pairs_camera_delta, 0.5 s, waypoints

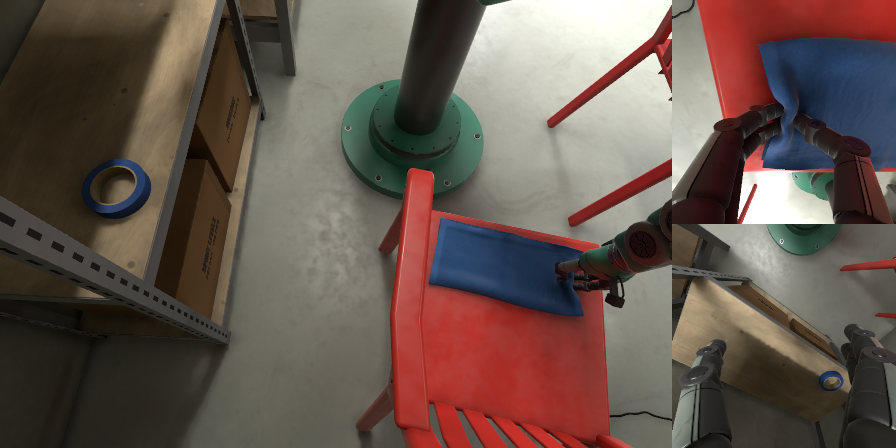R -210 -546 585, -1 40 91, 58 75 -33, 126, tips 0 -75 146, 12 74 147, -12 74 147. L 503 118 808, -4 40 92, -97 -24 6, 12, tips 0 19 144, 12 -9 147, -12 -10 147. Camera 1226, 1 -40 -91

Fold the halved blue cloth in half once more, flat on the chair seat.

R: position x=+0 y=+0 z=+0 | L: position x=-2 y=-2 z=-4 rotation rx=+0.0 ry=+0.2 rz=+0.0 grip=-4 thumb thumb_x=+0 thumb_y=+4 thumb_z=+1 index index_x=+0 index_y=+9 index_z=-1 middle middle_x=+0 middle_y=+8 middle_z=+0
